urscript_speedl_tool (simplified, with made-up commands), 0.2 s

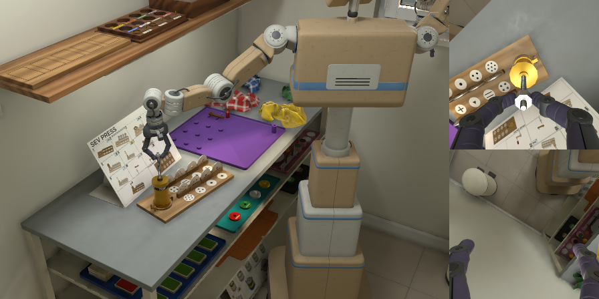R 868 868 2201, 0 100 0, -100 0 2, 126, tips 0 -74 146, 0 74 147. L -256 1038 1614, 0 100 0, -92 0 -39, 15, tips 0 15 145, 0 -17 146. Base. Camera 1285, 0 53 85, 100 0 0

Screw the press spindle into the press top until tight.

right: speedl(in_tool([0.000, 0.000, 0.000, 0.00, 0.00, 0.00]), a=5)
right: rq_move(0)
right: set_thumb([0.000, 0.000, 0.000])
right: set_index([0.000, 0.000, 0.000])
left: speedl(in_tool([0.000, 0.000, 0.000, 0.00, 0.00, 0.00]), a=5)
left: rq_move(232)
left: set_thumb([0.000, 0.095, 0.040])
left: set_index([0.000, -0.146, 0.066])
set_base([0.000, 0.000, 0.00])
